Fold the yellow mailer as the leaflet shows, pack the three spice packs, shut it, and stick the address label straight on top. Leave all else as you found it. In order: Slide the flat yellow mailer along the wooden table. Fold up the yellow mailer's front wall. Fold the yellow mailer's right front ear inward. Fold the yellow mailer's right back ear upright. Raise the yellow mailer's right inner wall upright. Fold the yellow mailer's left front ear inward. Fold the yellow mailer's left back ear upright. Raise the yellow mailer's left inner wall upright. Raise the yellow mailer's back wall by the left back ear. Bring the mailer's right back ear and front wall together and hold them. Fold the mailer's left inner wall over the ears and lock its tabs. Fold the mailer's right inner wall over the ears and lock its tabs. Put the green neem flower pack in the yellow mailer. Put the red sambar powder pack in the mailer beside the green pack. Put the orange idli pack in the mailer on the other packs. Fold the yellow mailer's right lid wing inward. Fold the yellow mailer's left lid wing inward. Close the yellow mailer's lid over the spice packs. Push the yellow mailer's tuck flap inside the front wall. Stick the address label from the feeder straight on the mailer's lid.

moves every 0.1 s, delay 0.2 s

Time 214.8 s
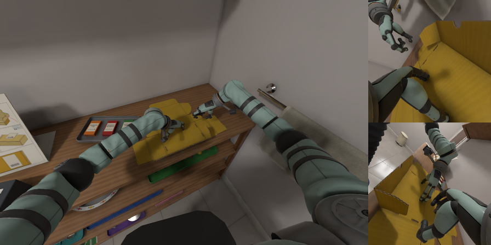C548 R524621367488599508401489489025t514514590i513566591m505537562e588586306 L491637355492599514418502442081t513510602i518411604m503410605e428591281 E487543

R499519548512504502500
R500528536510503501500
R500537522507502501500
R499530510
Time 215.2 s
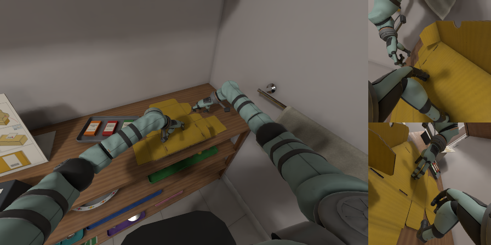C548 R524630388484596524401486491025t513514590i513566591m505537562e573585312 L491637355492599514418502442081t513510602i518411604m503410605e429591281 E487543

R498516502
R498506499
R497502498
R496502498
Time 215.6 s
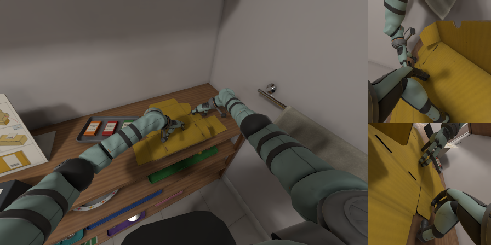C548 R524640392483594528401485492025t513514590i513566591m505537562e559579316 L491637355492599514418502442081t513510602i518411604m503410605e429591281 E487543

R495502497
R495501496t502499501 Lm501507501
R495501496
hold
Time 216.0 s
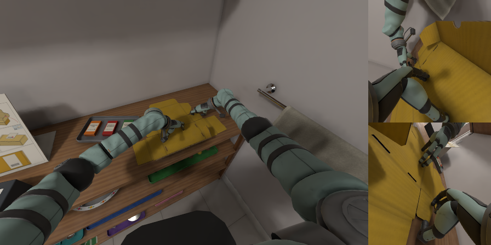C548 R522640391484595528401486492025t512514590i513566591m505537562e560581315 L491637355492599514418502442081t513510602i518411604m503410605e429591281 E487543

hold
Lm501507502
Rt503501500
Rt504501500
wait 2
R497500498t504501500
R497499498t505502500
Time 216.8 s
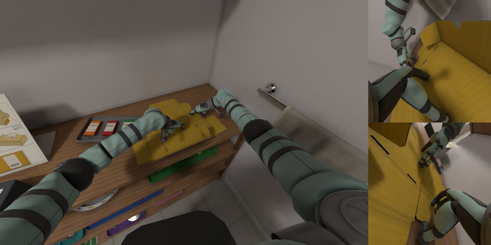C548 R522640391484595529401486492026t512512590i513566591m505537562e562583314 L491637355492599514418502442081t513510602i518411604m504410605e428591281 E487543

R498498498
R497495498
R497491498t505503499
R496487497
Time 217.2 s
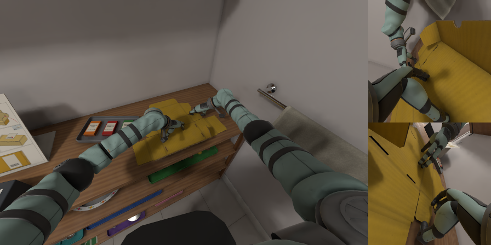C548 R521639390484595528401486492027t513512591i513566591m505537562e562584313 L491637355492599514418502442081t513510602i518411604m504411605e428591280 E487543

R494486496t504504499
R492487496t504505498
R491488495
R489488494
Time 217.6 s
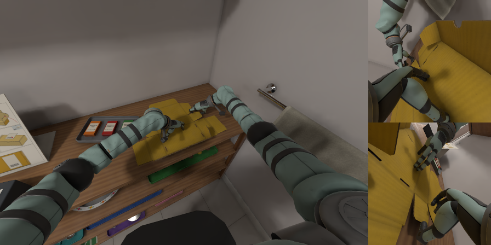C548 R520634390484595528401486492028t513511592i513566591m505537562e565585313 L491637355492599514418502442081t513510602i518411604m504411605e428591280 E487543

R487490494t505506498
R485492493t506505498 Lm500505502
R482494491t506505498
R479497490 Lm501505502
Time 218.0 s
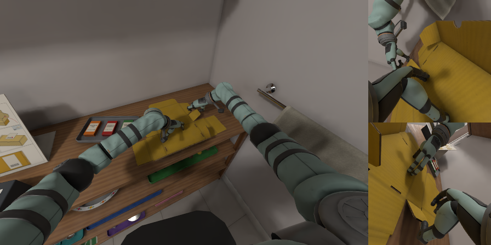C548 R517629389484595529401486492026t512513590i513566591m505537562e568585312 L490637355492599515418502442081t513510602i518411604m503411605e428591281 E487543

R477501489t507503499
R478506490t507499501
R481510491t506497502 Lm501505501
R483512491t504493503
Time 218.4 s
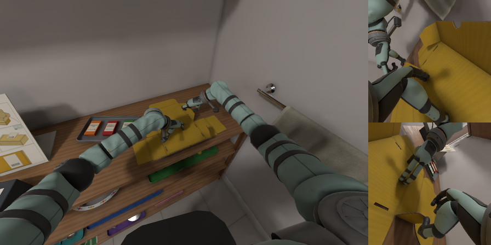C548 R509625385485595529401486492018t514520587i513566591m505537562e569587312 L491637356492599514419502442081t513509602i518411604m503410606e429591281 E487543

R483510492t500494502
R484510492t498496501
R485511492500500500500t498497501
R487514494t497498501
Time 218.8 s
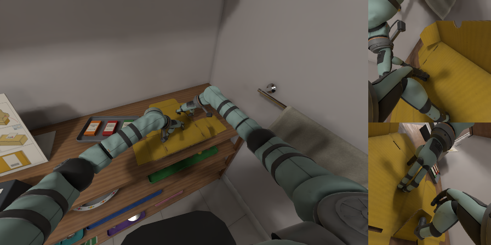C548 R502630381484595528401486492025t518514590i513566591m505537562e566590310 L491637355492599514418502442081t514510602i518411604m504411606e429591281 E487543

R489517495
R493514496t498500500
R497506498t498500500 Lm500505500
R499502499t499501500
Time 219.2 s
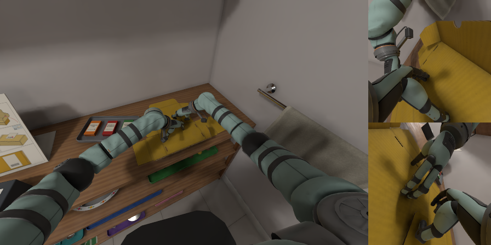C548 R497637378484595528401486492027t515512591i513566591m505537562e563593308 L491637355492599514418502442081t514510602i518411604m504411606e429591281 E487543

hold
R501497502
R506487504t501501500
R512479506 Lm501504502
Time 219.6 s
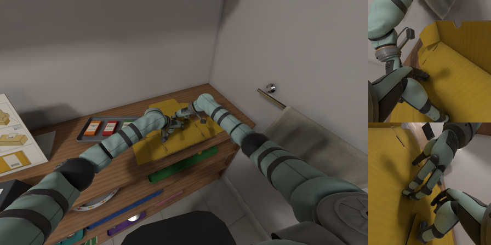C548 R496637378484595528401486492026t513512590i513566591m505537562e562594308 L491637355492599514418501442081t513510602i518411604m503411605e429591281 E487543

R517480508
R520483509
R522486511t499500500
R521486511
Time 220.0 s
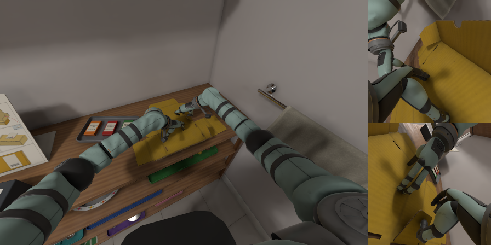C548 R502630381484595528401486492026t514513590i513566591m505537562e566591309 L491637355492599514418501442081t514510602i518411604m504410605e429590281 E487543

R518483509
R513485506
R507492503
hold
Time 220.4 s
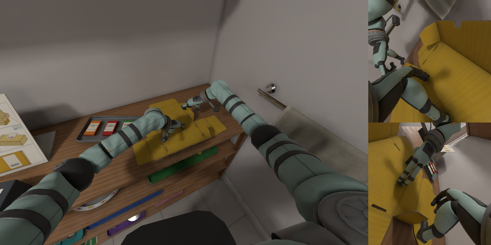C548 R511623385484595528401486492025t513513590i513566591m505537562e569587311 L491637355492599514418502442081t514510602i518411604m504411605e429591281 E487543

hold
hold
Lt502496500
R499500500
hold
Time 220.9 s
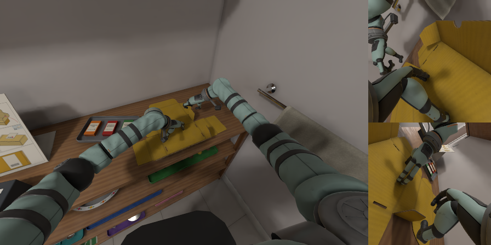C548 R512622386484595528401486492025t513513590i513566591m505537562e570586312 L491637355492599514419502442081t514510602i518411604m504410605e429591281 E487543

Lt502496501
R499499500
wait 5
Lm500504501
hold
hold
Lm500503502
hold
hold
hold
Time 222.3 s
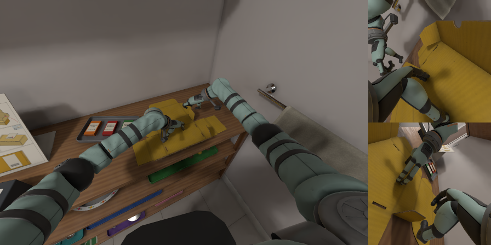C548 R512622386484595528401486492025t513513590i513566591m505537562e570586312 L491637355492599514419502442081t514510602i518411604m503411605e429591281 E487543

Lm500503501
hold
hold
hold
hold
Lm500503500
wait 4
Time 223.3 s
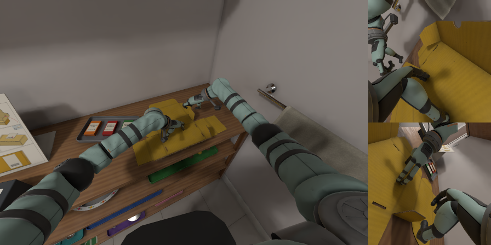C548 R512622386484595528401486492025t513513590i513566591m505537562e570586312 L491637355492599514419501442081t513509602i518411604m503410605e429591281 E487543

hold
hold
hold
Lm501503502
hold
hold
hold
hold
hold
hold
hold
hold
Lm500503501
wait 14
Lm500503500
hold
hold
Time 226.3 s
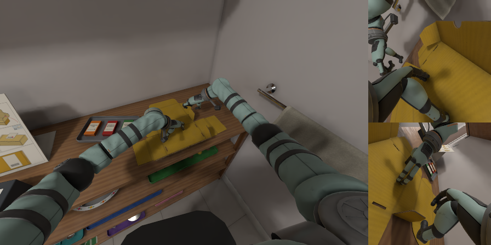C548 R512622386484595528401486492025t513513590i513566591m505537562e570586312 L491637355492599514419502442081t513509602i518411604m503410605e429591281 E487543

Lm501503501
hold
hold
hold
hold
Lm500503502
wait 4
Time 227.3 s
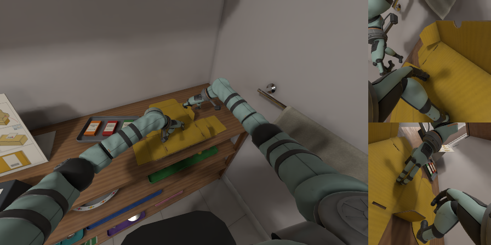C548 R512622386484595528401486492025t513513590i513566591m505537562e570586312 L491637355492599514419502442081t513509602i518411604m503410605e429591281 E487543

hold
R519499503494508499500
R539499505488516499500
R546501505487519500500
R545503504488520500500
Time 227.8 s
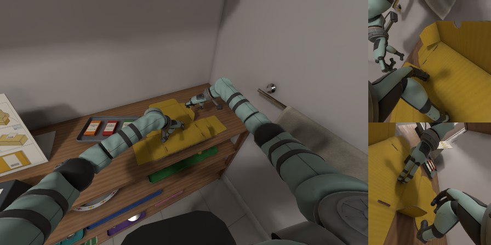C548 R518622387487596523401487502025t513513590i513566591m505537562e572585312 L491637355492599514419502442081t514509602i518411604m503410605e429591281 E487543

R543507499490521500500
R541512494493523500500
R540516491495523501500e535508478
R537519490495522501500
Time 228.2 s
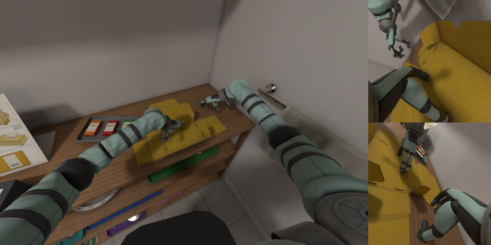C548 R537625387492599510407489535025t513513590i513566591m505537562e583585309 L491637355492599514419502442081t513509602i518411604m503410605e429591281 E487543

R528527492496517501500
R518533494498511501500
R508526497499506500500
R501513499 Lm501502501
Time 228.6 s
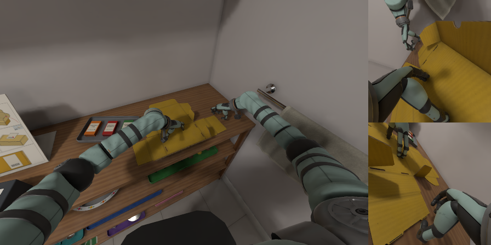C548 R552636383493600506421491561025t513513590i513566591m505537562e595589300 L491637356492599514419502442081t513509602i518411604m503410605e428591281 E487543

R497505499
R496502499
R495502499
R495502498t502500500
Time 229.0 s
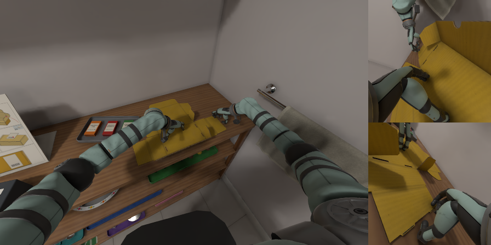C548 R553641383493600506423491564025t512513590i513566591m505537562e595592298 L491637356492599514419502442081t513509602i518411604m503410605e429591281 E487543

R495502498
R495502498 Lm501503500
Rt503499501
hold
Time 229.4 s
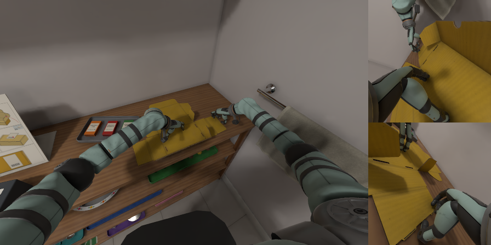C548 R551641382494600506423491564025t512514590i513566591m505537562e595592298 L491637356492599514419502442081t513509602i518411604m503410605e429591281 E487543

hold
Rt504499501i500499500 Lm501502501
hold
Rt505499501
R497501499 Lm501502502
hold
R497500499
R497498499t506499501i500501500
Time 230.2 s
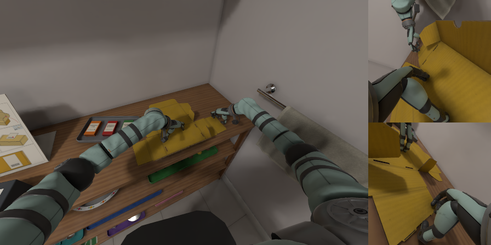C548 R551641382494600505423492564025t512513590i513565591m505537562e595592298 L491637356492599514419501442081t513510602i518411604m503410605e429591281 E487543

R497497499 Lm501502501
R497495499
R496490498500499500500t506500500
R492482496500495500500
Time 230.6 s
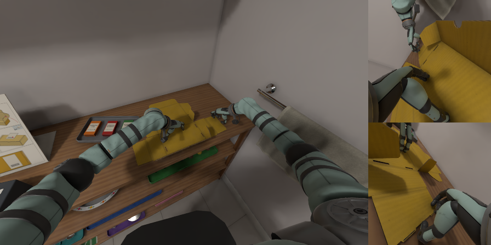C548 R551640381493600505423491563026t512513591i513565591m505537562e595592297 L491637355492599514419502442081t514510602i518411604m504411605e428591281 E487543

R487477495501491500500t507500499
R485480494501487500500t508501499 Lm500501501
R485486494501484499500
R485490495501483499500t508502499
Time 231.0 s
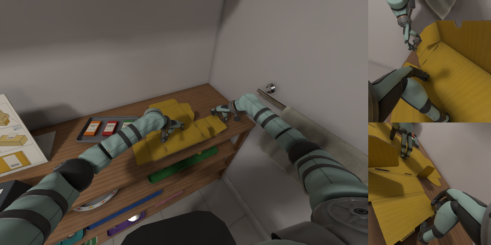C548 R549634380493600506419491557027t511511592i513566591m505537562e596590298 L490637355492599514419502442081t513510602i518411604m504411605e428591281 E487543

R484492495501483500500t508503499
R484494494501483500500
R484496494501483500500t506504499
R484497494501484500500t505504499
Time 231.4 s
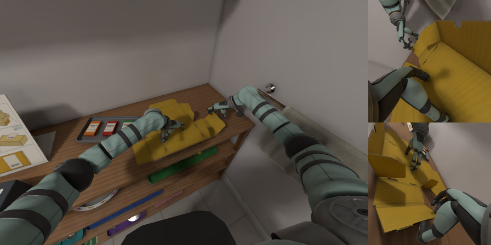C548 R545628379493600506407492535028t514511591i513566591m505537562e593587302 L490637356492599514419502442081t513510602i518411604m503411605e428591281 E487543

R483498494501484500500t503504499 Lm501501501
R483500493502483501500t501503499
R482501492502484501500t498503500 Lm501501501
R478503490501488500500
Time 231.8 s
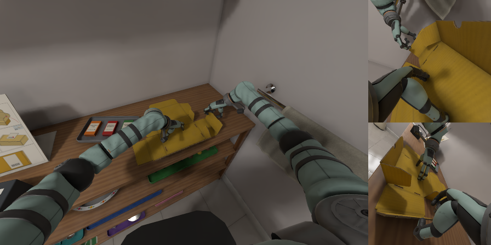C548 R539625376493600506401492511025t520513590i513566591m505537562e589585306 L490637356492599514419502442081t513509602i518411604m503410605e428591281 E487543

R478506491500493500500t496500501
R487509495t496499501
R497508500t495499500
R505505502t495500500
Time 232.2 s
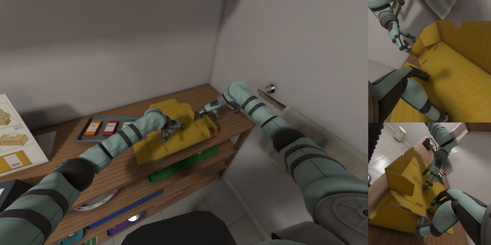C548 R532626372492599506401492493023t519515590i513566591m505537562e585586307 L491637356492599514419502442081t513509602i518411604m504410605e429591281 E487543

R506503503t496500500 Lm499501500
R504501502
Rt499499500
hold
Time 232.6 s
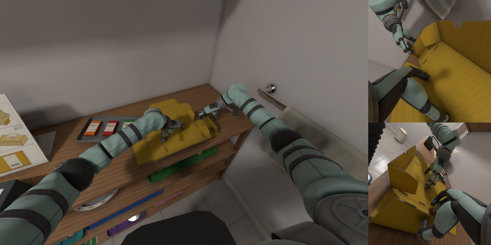C548 R532629372491599506401491492024t513514590i513566591m505537562e584587307 L491637355492599514419502442081t514509602i518411604m504410605e429591281 E487543

Rt500499501
Rt502499501
Lm500501501
Rt502500500 Lt503496501
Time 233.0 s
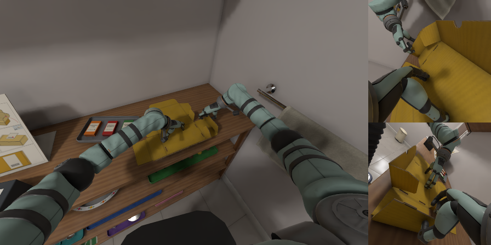C548 R533629372491599506401491492025t511513590i513566591m505537562e584587307 L491637355492599514419501442081t513509602i518411604m504410605e429591281 E487543

Rt502500500
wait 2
Rt502501499 Lm499501502
Li500501500
Li500503500
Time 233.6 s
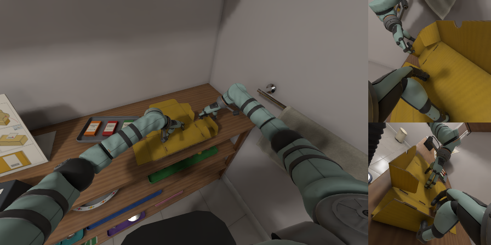C548 R533629372491599506401491492026t513513591i513566591m505537562e584587307 L491637355492599514419501442081t513510602i518411604m504411605e429591281 E487543

Li500500501
Rt502500500
Li500498500
hold
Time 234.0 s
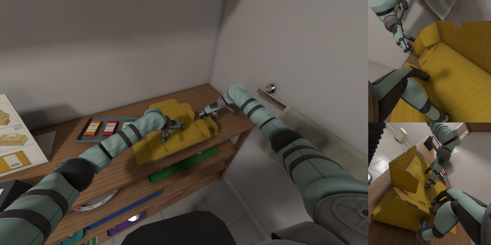C548 R533629372491599506401491492025t515513590i513566591m505537562e584587307 L491637355492599514418502442081t513509602i518412604m503411606e428591281 E487543

Lm499500500
Rt502500500
hold
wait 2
Rt500501500
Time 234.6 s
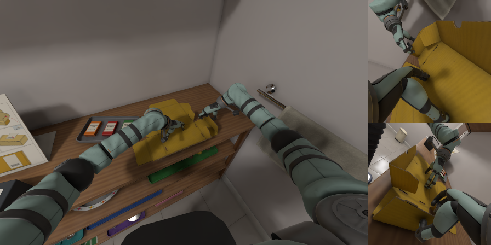C548 R533629372491599506401491492026t516513590i513566591m505537562e584587307 L491637355492599514418502442081t513509602i518411604m503411605e428591281 E487543

hold
hold
Lm500500501
hold
Rt500501500
Rt499501500
hold
Rt499501500 Lm500499500
Rt499501500
Rt499501500
Rt499501500
Rt499501500
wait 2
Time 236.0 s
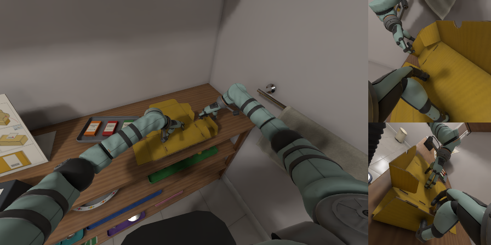C548 R533629372491599506401491492025t514513591i513566591m505537562e584587307 L491637355492599514419501442081t513509602i518411604m503410605e429591281 E487543

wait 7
Lm500499501
Rt500501499
hold
hold
Rt501500500
Rt502500500
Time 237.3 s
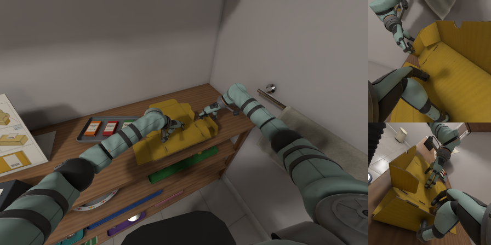C548 R533629372491599506401491492025t514513590i513566591m505537562e584587307 L491637355492599514418502442081t513509602i518411604m504410605e429591281 E487543

hold
Rt502500500
Rt502500500
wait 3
Rt501500500
hold
hold
Lm499499500
hold
Rt500499500
Rt499500500
Rt499500500
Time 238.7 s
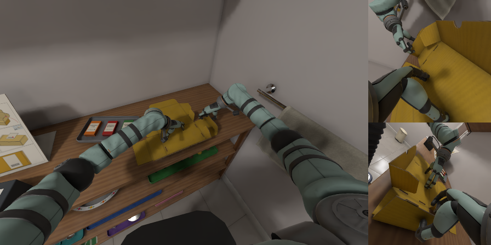C548 R533629372491599506401491492025t516513590i513566591m505537562e584587307 L491637355492599514418502442081t513509602i518411604m503410605e429591281 E487543

Rt498499500i500496500
R502500500501499500500t498500500i500495500
R504500500
R505500500t499500500i500495500
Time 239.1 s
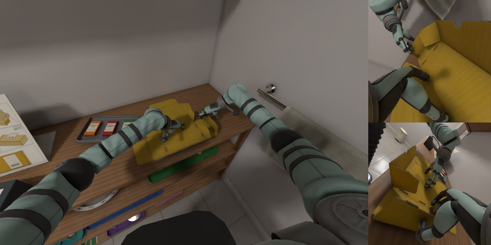C548 R533629372491599506401491492026t515512590i513565591m505537562e584587307 L491637355492599514418501442081t513509602i518411604m503410605e429591281 E487543

R506500499i501495500 Lm500499501
R505500499501500500500i500495500
R505500499i501495500
R505500499i501495500
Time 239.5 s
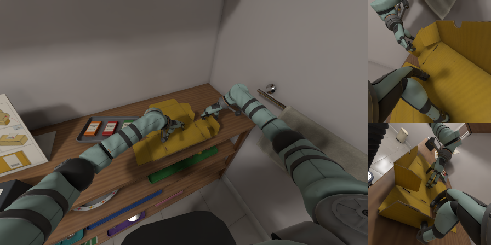C548 R535629372491599507401492491023t513512590i514559591m505537562e586587306 L491637355492599514418501442081t513509602i518411604m503410605e429591281 E487543

R505500500500499500500i501495500
R505500500501499500500i500495500
R505500499i500495500
R505501499i500495500
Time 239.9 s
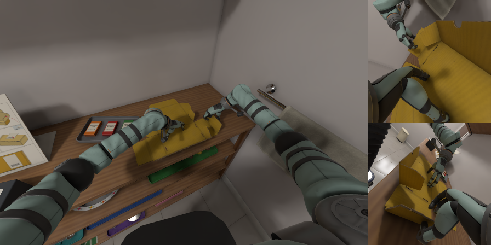C548 R538630372491599508401491491020t513512590i515553591m505537562e587587305 L491637355492599514418502442081t513509602i518411604m503410605e429591281 E487543

R506501500500499500500i501495500
R506500500501499500500i501495500
R504500499i501495500
R502500499t501503500i500498499
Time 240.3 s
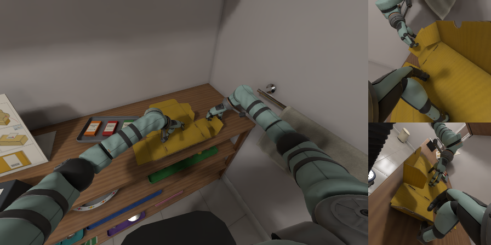C548 R540630372490599509401491490017t513512590i516547592m505537562e588588305 L491637355492599514418502442081t513509602i518411604m504410605e429591281 E487543

Rt501508499i501496497m500500498
Rt501513497i501492494m500500497
Rt501512497i502492494
Rt501510497i501491495m500500497
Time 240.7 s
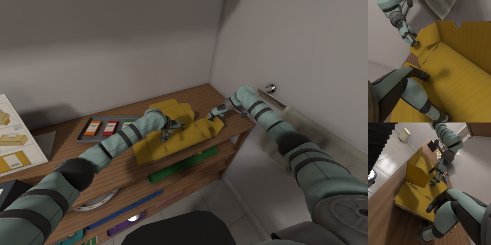C548 R542630372490599510401491489012t513515590i516542591m505537562e589588304 L491637355492599514418502442081t513509602i518411604m504410605e429591281 E487543

R498495500t501509498i501493497
R495484498t501507498m500500497
R491475497t501508496i502491494
R486473494500500498500i502490492m500500497 Lm500499500
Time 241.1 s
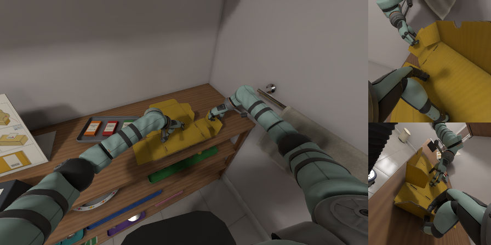C548 R541630371490599510401491489000t514525590i517538588m505537558e590588304 L491637355492599514419502442081t513509602i518411604m503410605e429591281 E487543

R480476491500500496500
R476480489500500495500m500500498
R474484488500500496500m500500498
R472489487500500496500
